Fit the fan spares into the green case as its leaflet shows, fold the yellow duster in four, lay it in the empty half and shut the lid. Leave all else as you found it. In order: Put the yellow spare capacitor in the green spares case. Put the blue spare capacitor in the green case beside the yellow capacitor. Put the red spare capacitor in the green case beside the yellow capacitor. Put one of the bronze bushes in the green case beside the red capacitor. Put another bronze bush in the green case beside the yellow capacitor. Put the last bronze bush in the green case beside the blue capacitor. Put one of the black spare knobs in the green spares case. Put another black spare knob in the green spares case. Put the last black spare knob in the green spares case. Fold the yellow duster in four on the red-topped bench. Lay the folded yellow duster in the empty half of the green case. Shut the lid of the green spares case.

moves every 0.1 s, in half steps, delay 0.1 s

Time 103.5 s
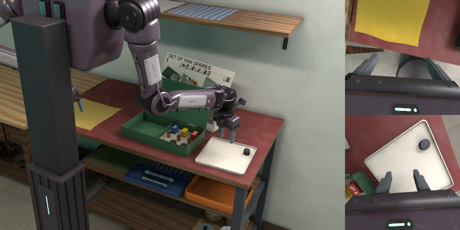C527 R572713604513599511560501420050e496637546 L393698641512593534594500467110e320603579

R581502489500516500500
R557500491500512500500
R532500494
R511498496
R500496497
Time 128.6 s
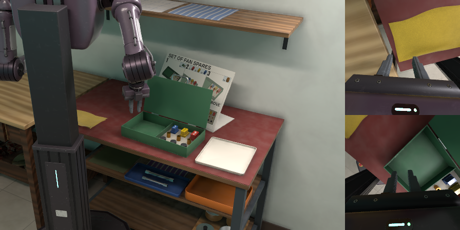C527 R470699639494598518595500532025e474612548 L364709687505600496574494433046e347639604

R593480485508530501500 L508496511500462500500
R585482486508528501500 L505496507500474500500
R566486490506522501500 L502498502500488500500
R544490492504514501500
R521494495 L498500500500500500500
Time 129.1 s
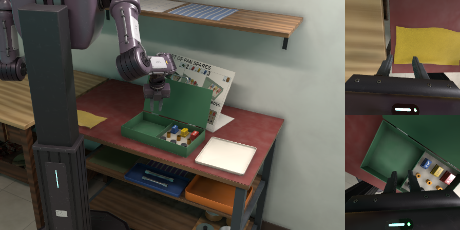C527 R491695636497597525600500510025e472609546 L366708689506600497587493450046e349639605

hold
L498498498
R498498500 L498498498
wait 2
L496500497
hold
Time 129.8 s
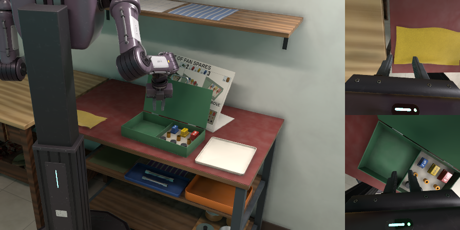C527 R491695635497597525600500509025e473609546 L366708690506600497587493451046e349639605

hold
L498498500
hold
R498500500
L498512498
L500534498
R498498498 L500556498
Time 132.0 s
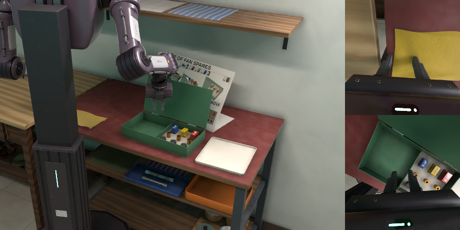C527 R491695636498597525600500509025e473609546 L367729689508600496587491451036e344640611

L516504488495500491464
L516502488495500493500
L505502491
hold
hold
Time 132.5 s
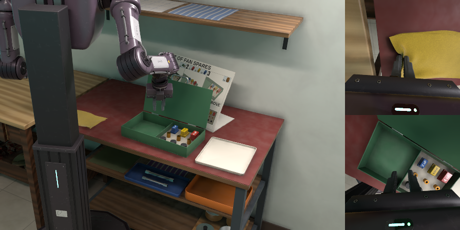C527 R491695636497597525600500509025e473609546 L370729688512599493586486452005e347640611

hold
hold
L507478491
L518452485500500500500
L533432479503500505500
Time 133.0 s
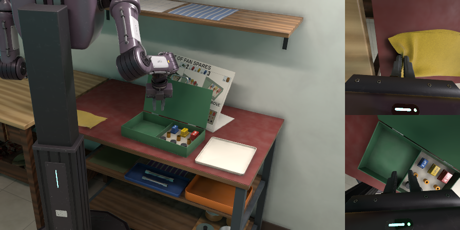C527 R491695636497597525600500509025e473609546 L372724686512599493586486452005e348640608

L549424469505500509500
L564432463506500513500
L575448458508500515500
L584474452510500516500
L586500448510500516500
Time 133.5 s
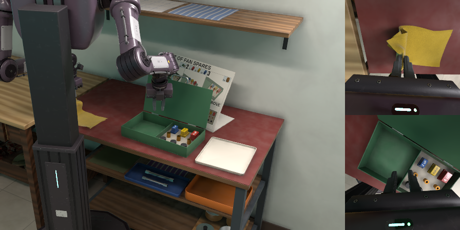C527 R491695635497597525600500509025e473609546 L391709676500600500587500451005e336639606

L580526449508500515500
L573542456506500513500
L555550468505500507500
L538552477502502502500
L520548485500502500500
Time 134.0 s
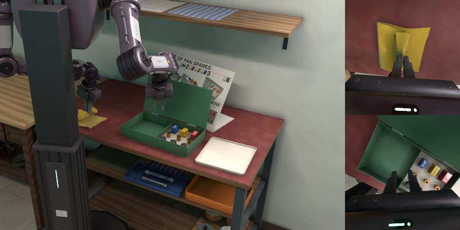C527 R492695636497597525600500509025e473609546 L408720666489599506587512451005e338640621

L512538490500500500515
L505522497
L500506498
hold
L501498496
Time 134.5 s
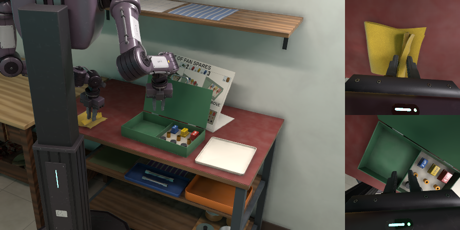C527 R491695636497597525600500509025e473609546 L410726665489599506587512451020e340640622

L514500490
L529500482
L535498479
L535494479
L527476484
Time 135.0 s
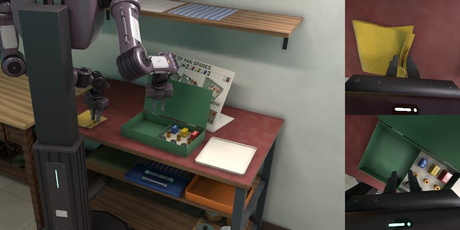C527 R492695636497597525600500509025e473609546 L417725660489599506586512451020e345640623

L512454490500500498526
L488438502499500494500
L463436515495500491500
L441456532490500484500
L425480542489500480500
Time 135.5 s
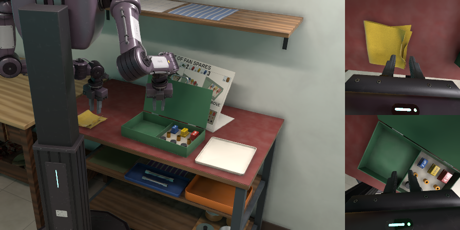C527 R491695636497597525600500509025e473609546 L412711663497600502587504451045e339640615

L419494545489500480500
L425496542490500482500
L439498529492500487500
L459498520495500491500
L476498509
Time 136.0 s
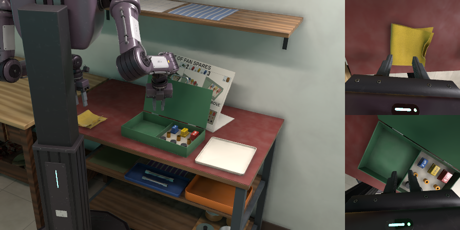C527 R491695636497597525600500509025e473609546 L395710673512599493586486451046e347638599

hold
L496500499500500500500
hold
hold
L501520504
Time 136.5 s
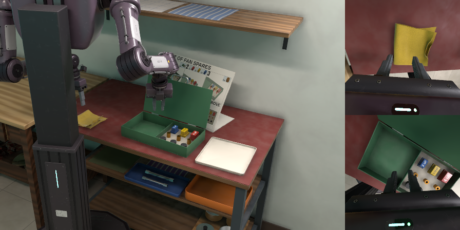C527 R491695636497597525600500509025e473609546 L394710673512599493586486451046e348638598

L503542507500502500500
L505558509
L503562508500502500500
L501552504
L500536500
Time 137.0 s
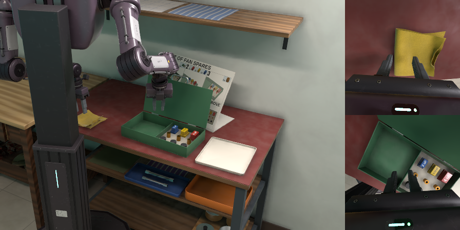C527 R491695636497597525600500509025e473609546 L395724675512599492585486450046e347639606

L500522498
L498514498
L498510500
L498508500
L498504500
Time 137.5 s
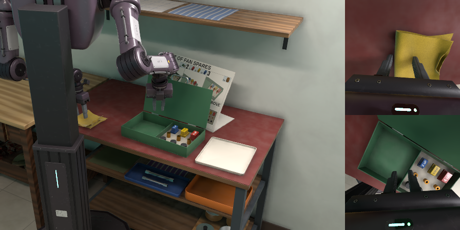C527 R491695636497597525600500509025e473609546 L395729675512599493585486450045e347640608

hold
hold
L503502496498500498493
L505502495497500493486
L507502493497500492500
L511504492495500491477
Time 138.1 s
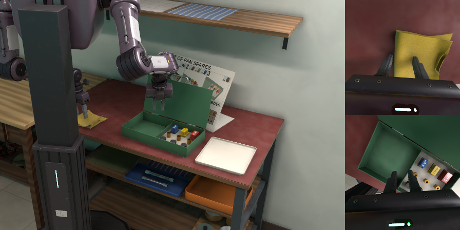C527 R491695636497597525600500509025e473609546 L396728675514599492585484451047e349640607

L514504490493502491500
L514504490494502489490
L509502491494500489490
L512502490494500487490
L509504491495502491490
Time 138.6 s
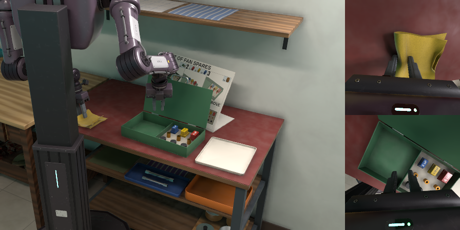C527 R491695636497597525600500509025e473609546 L398728674523597487584474452024e354639606

hold
L505506493498500498490
L503502496498500498492
L503502496498500498492
L503504496498500498492
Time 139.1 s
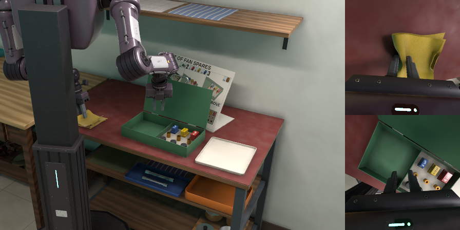C527 R491695636497597525600500509025e473609546 L398729674523596486583473452017e355639606

hold
L503502496500500498494
hold
hold
L501478496
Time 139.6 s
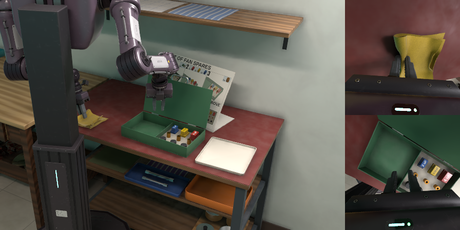C527 R491695636497597525600500509025e473609546 L399728674524596486583472452007e356639606

L501454494
L503432494503500507500
L507418493506500511500
L513416492510500516500
L516418490511500520500
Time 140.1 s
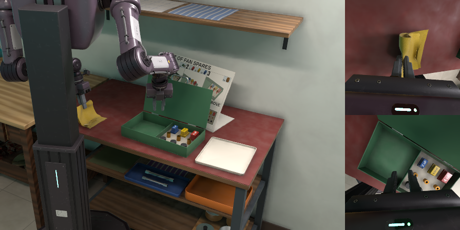C527 R492695636497597525600500509025e473609546 L401710672517598491585481451004e352638600

L516420486511500522500
L514420490511498520500
L493426503512488514500
L469434516513480506500
L450448525512474500500
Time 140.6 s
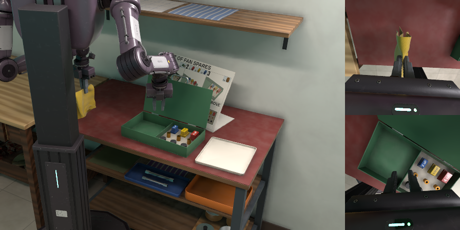C527 R492695636497597525600500509025e473609546 L401690672502600503590499457004e338639605

L439460531512470498500
L436466535513468496500
L440468534513472496500
L454476526508478499500
L467484515506484501500
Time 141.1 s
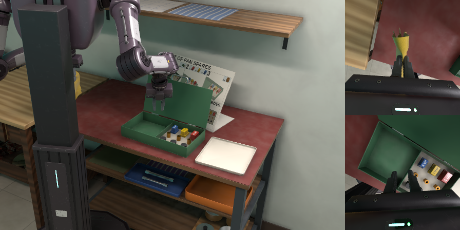C527 R491695636497597525600500509025e473609546 L386680681503599514598500482004e331637601

L483492508
hold
hold
hold
hold
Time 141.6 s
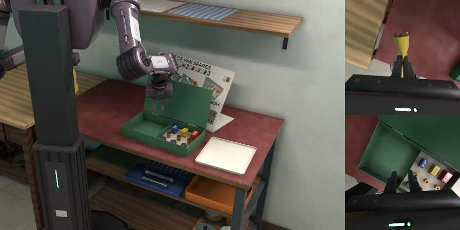C527 R491695636497597525600500509025e473609546 L384680682502599516599500485004e330636601

hold
hold
B500499498
B499496490
B497490477
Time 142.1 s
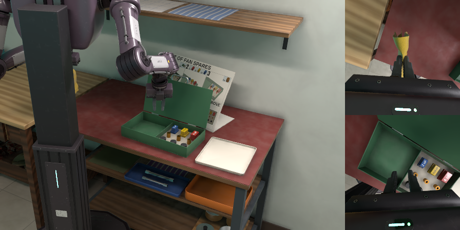C527 R492695634498597525600500508025e473609545 L385680682502599516599500484004e331636602

B495484464
B493478452
B491474442
B489471435
B488469430
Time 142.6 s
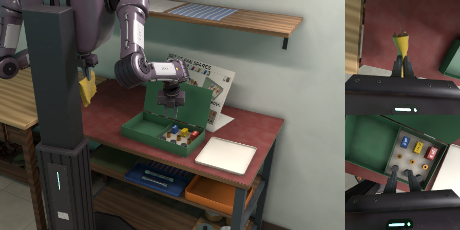C527 R510695610503597525599500489025e473609526 L414680678505599515594500465004e345636609

B488468426
B488468425
B489469428
B490471433
B491474440
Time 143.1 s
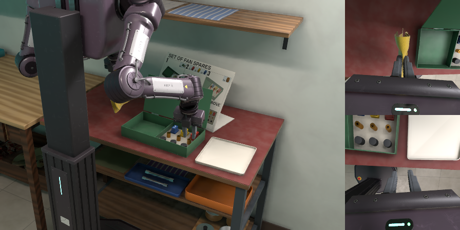C527 R526695571509597524593500462025e468609500 L452680662509599513581501441004e367636615

B492478450
B494483461
L495498502499500498500 B496488473
B498494486
hold
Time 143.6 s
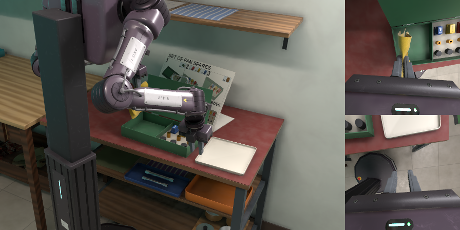C527 R530695550512597522587500450025e462609488 L468679650511599512572500431004e378636614

hold
hold
hold
hold
hold
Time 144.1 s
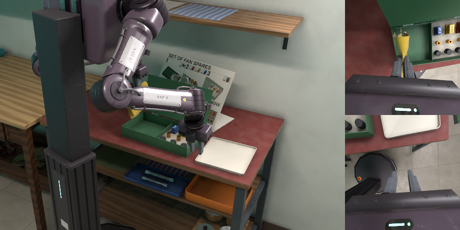C527 R529695551512597522587500450025e463609488 L468679651511599511572500431004e378636614

L499500498
hold
hold
hold
hold
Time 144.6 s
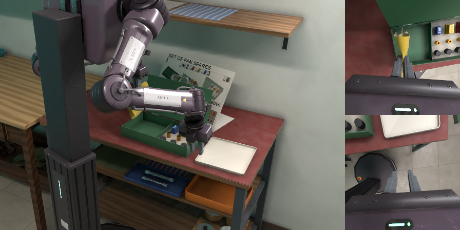C527 R529695551512597522587500450025e463609488 L468680651511599511572500431004e378636614

hold
hold
hold
hold
hold
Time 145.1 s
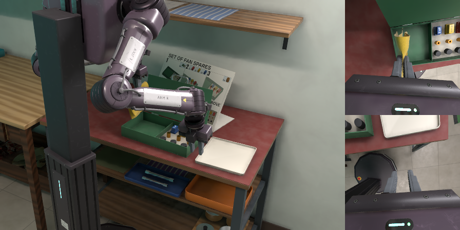C527 R529695551512597522587500450025e463609488 L468680650511599511572500431004e378636614

hold
hold
hold
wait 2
L513504491500496500500
L529508481500490500500
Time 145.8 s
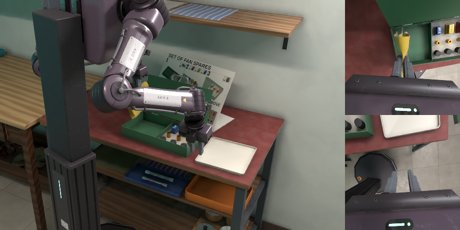C527 R529695551512597522587500450025e463609488 L469680650511599511573500431004e378637616

L544514471500484500500
L555518463502480499500
L559518461502478499500
L554516464499480498500
L541512470499484498500
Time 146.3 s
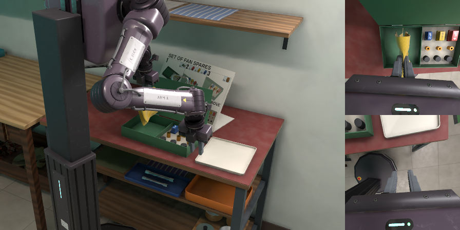C527 R530695551512597522587500450025e463609488 L483684642509599514583501445004e389639628

L526506480501490497500
L511502490
hold
hold
hold
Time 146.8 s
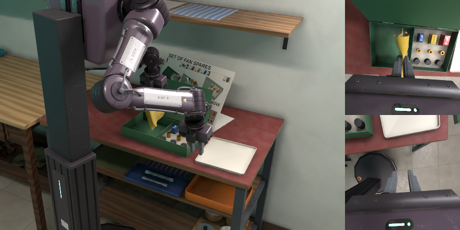C527 R529695551512597522587500450025e463609488 L488686638509598515587500450004e393639630

hold
hold
hold
hold
hold
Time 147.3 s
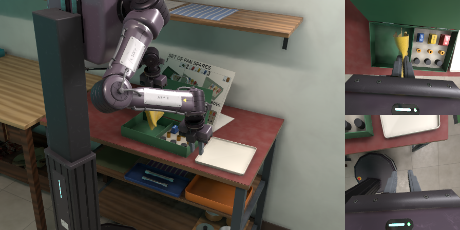C527 R530695551512597522587500450025e463609488 L488686638509598515587500450004e393639630

hold
hold
hold
hold
hold
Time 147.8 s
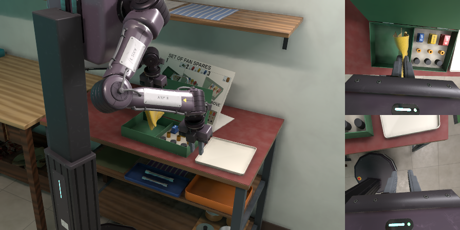C527 R530695551512597522587500450025e463609488 L488686638509598515587500450004e393639630

hold
hold
hold
hold
hold
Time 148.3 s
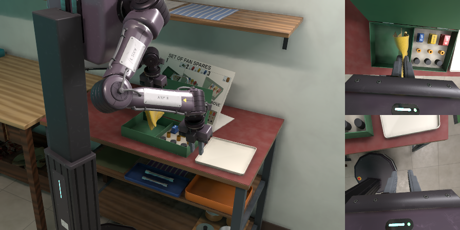C527 R530695551512597522587500450025e463609488 L488686638509598515587500450004e393639630

L500520504
L502540508
L505546506
L510542502
L519534493
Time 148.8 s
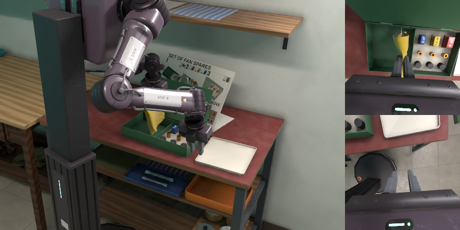C527 R529695551512597522587500450025e463609488 L490695639509599515587500450004e394639630

L522526487500500500500
L518524487
L507528492501500502500
L488534504
L471538514502500504500
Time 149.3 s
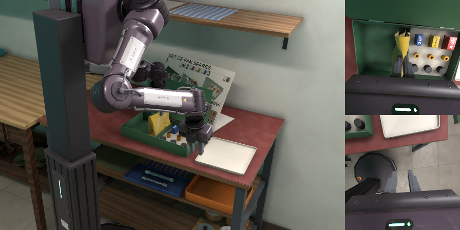C527 R530695551512597522587500450025e463609488 L493704637507599515587501450004e399640630

L463542521502498504500
L462542519502498504500
L462544519504500503500
L465542520504500504500
L465542520503498505500
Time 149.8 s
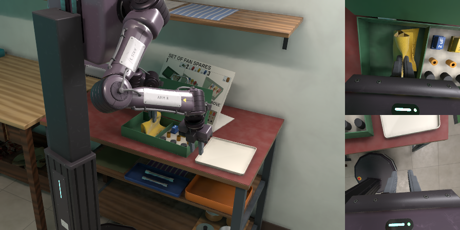C527 R529695551512597522587500450025e463609488 L483716643503598518587506451004e394639631

L467540519502498504500
L468536516502500504500
L475528513502500504516
L485514505
L494504501
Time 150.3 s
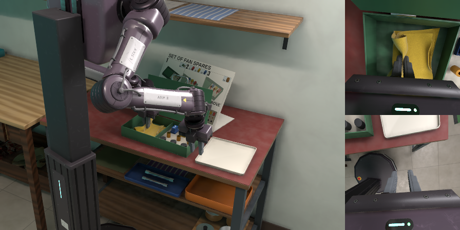C527 R529695551512597522587500450025e463609488 L477724647500598519587510452004e393639632

hold
hold
hold
L496498502
L482498509501500502500
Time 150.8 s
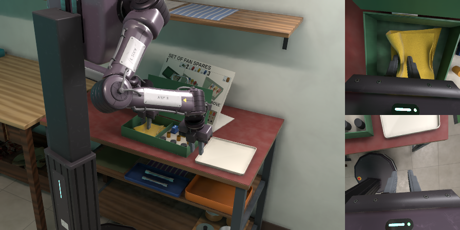C527 R530695551512597522587500450025e463609488 L477724647500598519587510452020e393639632

L466500517503500505500
L461496520504498504500
L466484517504498503500
L483452506501500502500
L503424492499500498500
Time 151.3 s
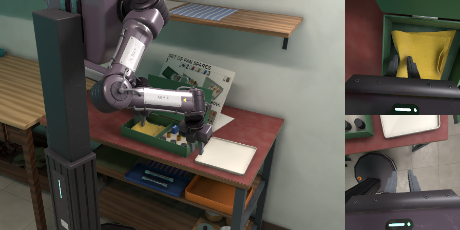C527 R529695551512597522587500450025e463609488 L470719651496598522587514453020e386637634

L523420470496502491500
L535428453490504485500
L532446453490504485500
L525464465494502487500
L512482483
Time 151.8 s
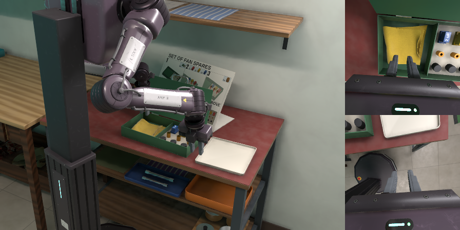C527 R529695551512597522587500450025e463609488 L477703641508599515587501450020e383637629

hold
hold
L498500501
R496498502500502500496 L496498500
R488492517500514500500 L474496506499494498500
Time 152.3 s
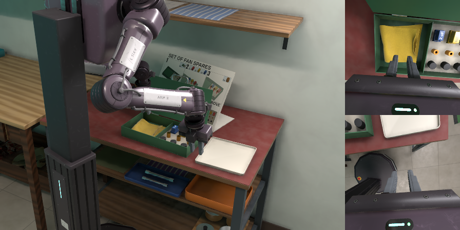C527 R529695551512597522587500450025e463609488 L477702641508599515587500450020e383637629

R479484535500528500500 L449494514499486498500
R468476556502542499500 L420490524502478499500
R459470574503550501500 L403486533502472499500
R456468587505548506500 L395486535502470499500
R461470596512540510500 L395486532503470501500
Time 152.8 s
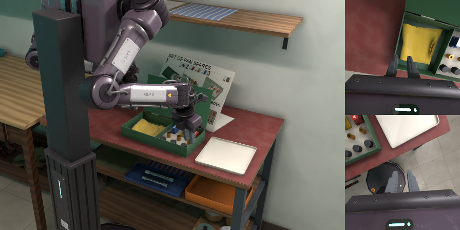C527 R521688568518597518562504421021e452612497 L456699648506598517595499470020e365631624

R467472599515532512500 L398486533503470501500
R470472600519528515500 L400486532502470499500
R468472601521526514500 L399486531503470501500e451454424
R468472601520524512500 L397486532503470501500e469456417
R469472603521524510500 L398486533503470501500e494464398
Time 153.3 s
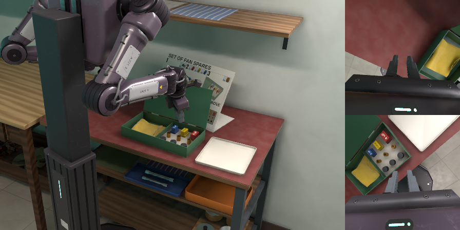C527 R512681596512595530536524410021e456621504 L428695657501598520600499497020e351619603

R470472605522526509500 L403486531503472501500e521474391
R471472602522526509500 L427488523503478501500e533484414
R473472603523526506500 L452492515503484501500e529492447
R472470604523526506500 L475498508e513496478
R471470602523526506500 Le501500497
